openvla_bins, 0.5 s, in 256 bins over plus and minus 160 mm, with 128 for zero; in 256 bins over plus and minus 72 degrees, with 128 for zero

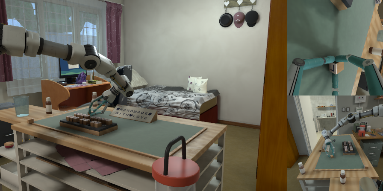R -334 113 1523, -72 65 23, -50 -72 47, 20, tips 0 -7 200, 6 3 200, -31 18 202. Base. Camera 398, 0 -99 -17

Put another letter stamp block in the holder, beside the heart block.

128 114 124 131 126 127 7 128 130 128 127 129 128 128 128 128 128 128 128
